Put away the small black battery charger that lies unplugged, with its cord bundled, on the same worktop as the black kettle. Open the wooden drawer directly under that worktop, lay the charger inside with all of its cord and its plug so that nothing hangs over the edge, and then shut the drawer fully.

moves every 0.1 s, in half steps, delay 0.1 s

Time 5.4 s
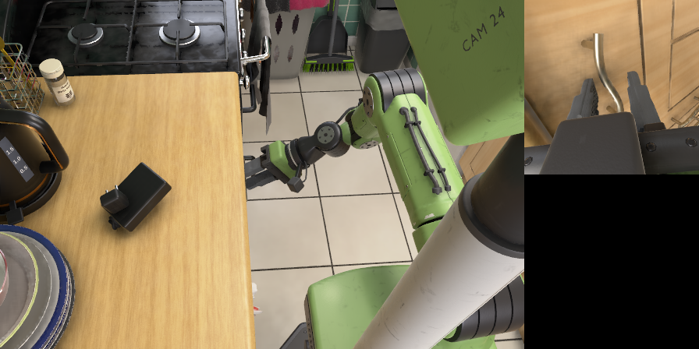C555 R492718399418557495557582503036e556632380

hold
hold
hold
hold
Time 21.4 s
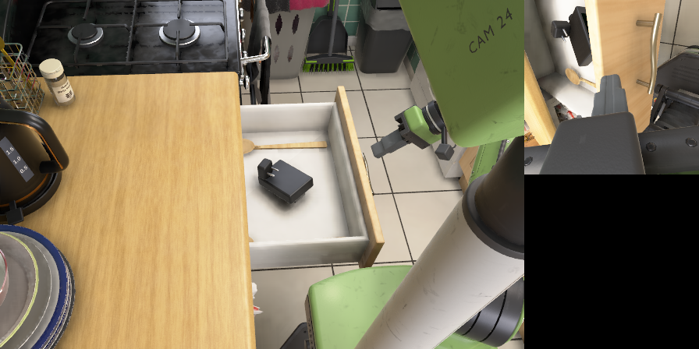C555 R567697403430571497570570515000e597608368

R495560503487510513500
R491542501493506508500
R494520500496504505500
R498506499499502502500
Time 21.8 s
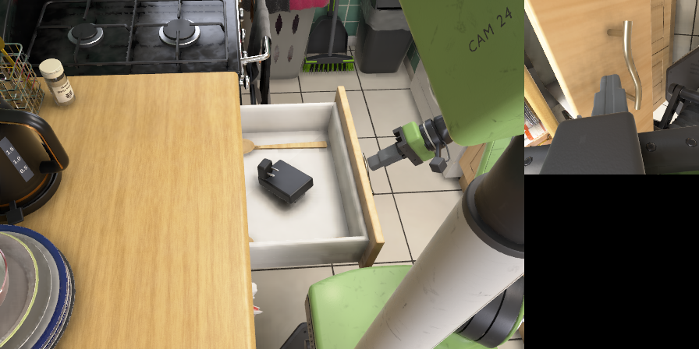C555 R566709404423564495564577504000e606626370

hold
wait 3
R499498497
R496498499
hold
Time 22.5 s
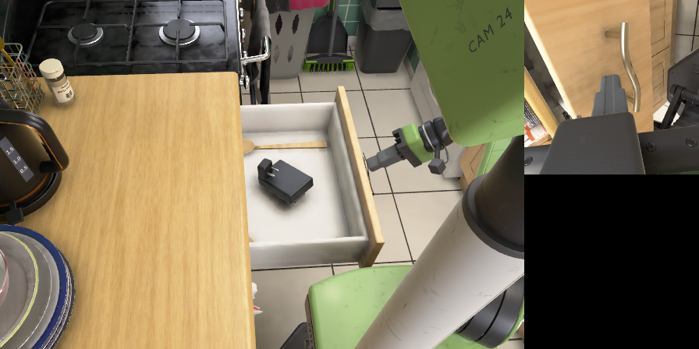C555 R566709404423564495563577504000e606628370

hold
hold
R480498495e484498509
R458498494499500504500e470496513
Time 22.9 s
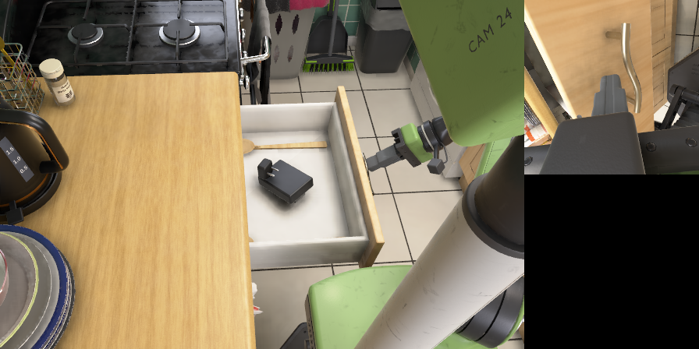C555 R565709404423564496563577503000e606628370

R432498494500500506500
R418498491500500506500
R403498492499500508500
R401498492499500508500
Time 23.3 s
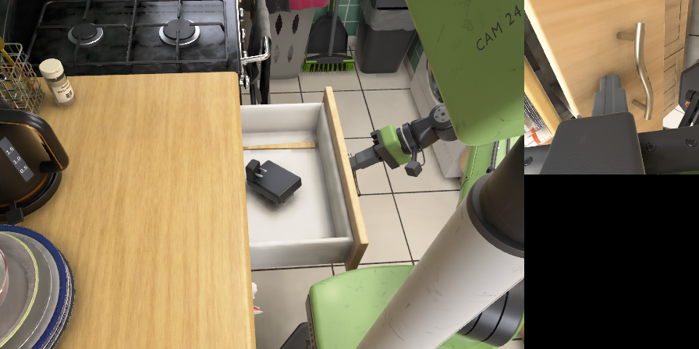C555 R551709403420560495560580503000e598626374

R401498492499500508500
R403498492499498508500
R403496492499498508500
R404496491499500508500
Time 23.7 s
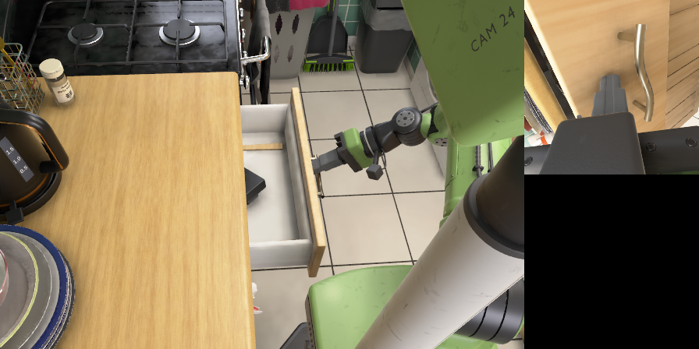C555 R529709401417555495555583503000e588626377

R404496491499500510500
R406496491501500511500
R405496493501500509500e444518509
R408496492499500508500
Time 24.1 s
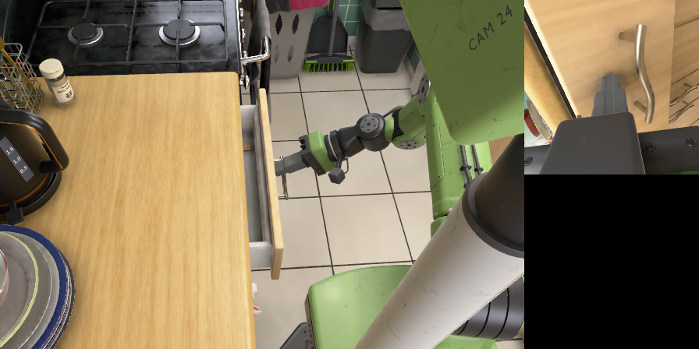C555 R511709400414550495550586503000e578628380

R418496493499500508500
R432496494500500506500
R451496496501500504500
R465496497501500504500
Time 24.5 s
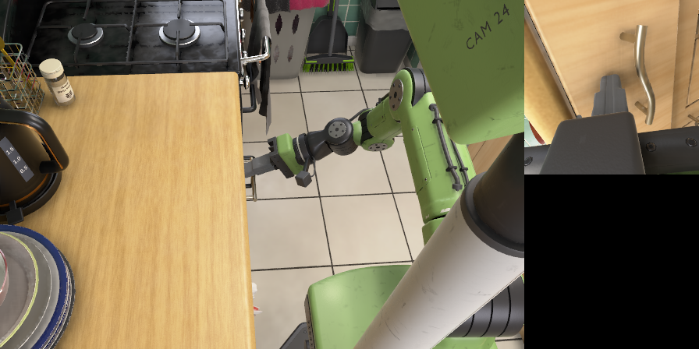C555 R492709399411546495546589503000e567632381

R476496496
R480498495499500502500
R488498498
hold
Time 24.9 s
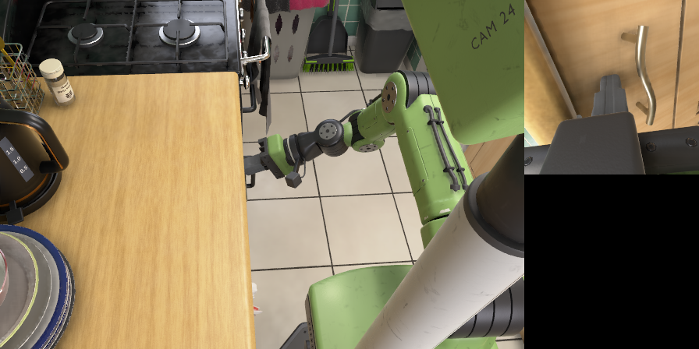C555 R488709399410544495544590503000e564633381

hold
R504492499499500502516
R521484501500500500540
R545476498501500498540
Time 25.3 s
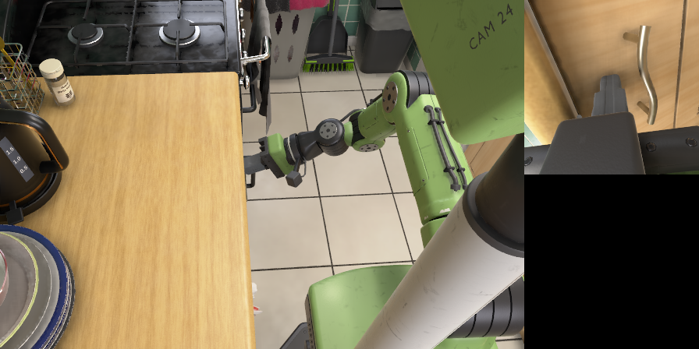C555 R488708399410544494544590502000e565633381

R565470497501500496540
R576468494501500492540
R578470488501500485540
R573472483500500481540
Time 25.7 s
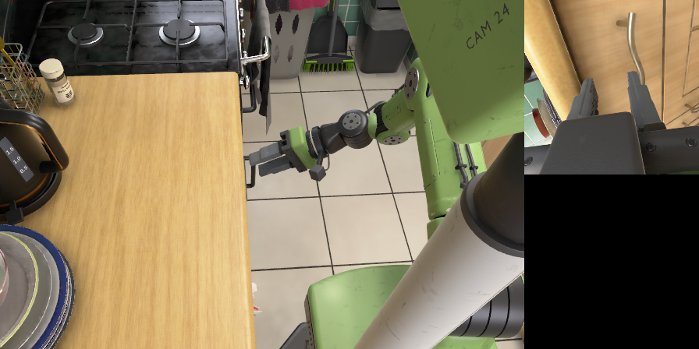C555 R502702398413548495548588503044e571625379

R565478482501500479540
R552484484500498481529
R538488488501498485500
R522494491
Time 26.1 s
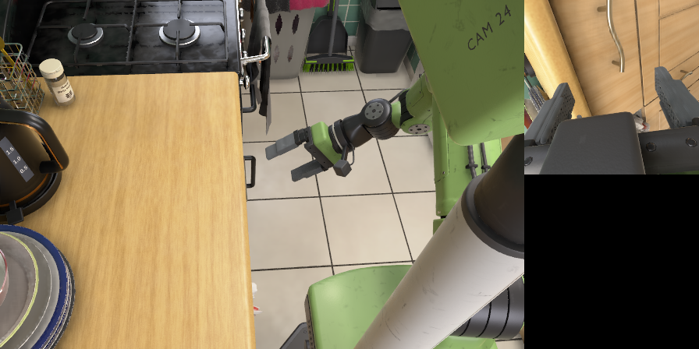C555 R514698395420560495560580503094e574611375

R508496496
hold
R501496498500500500500
hold
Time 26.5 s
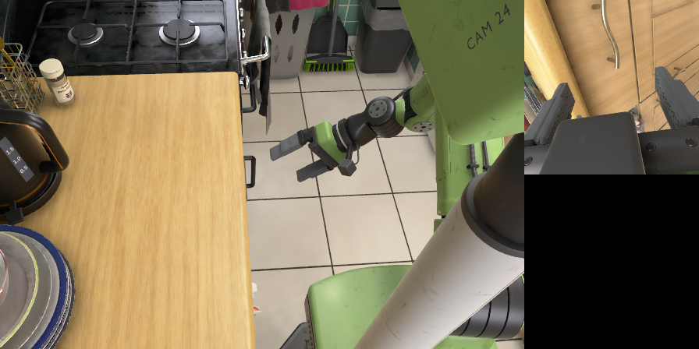C555 R516698394421562495561579504094e574608374

R501498498
hold
hold
hold
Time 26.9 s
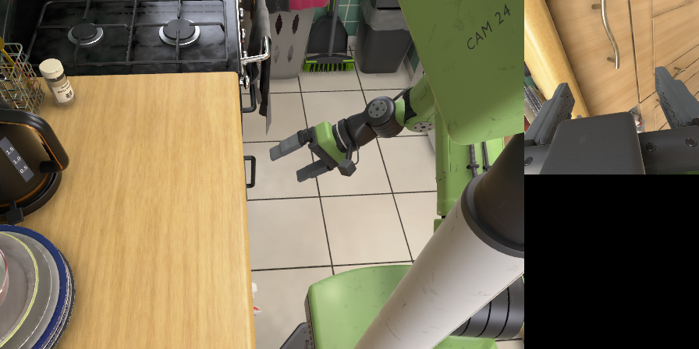C555 R516698394421562495562579504094e574608374

hold
hold
hold
hold
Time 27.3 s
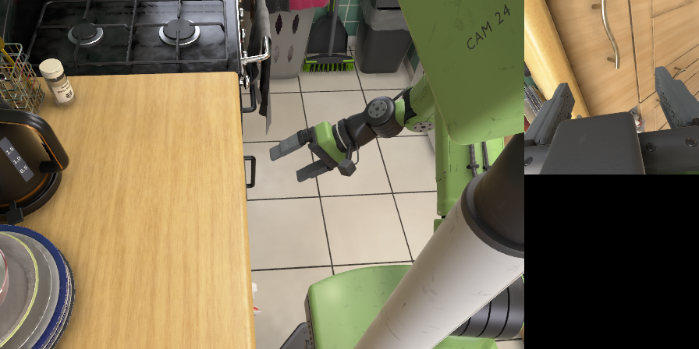C555 R516698394421562495562579504094e574608374

done
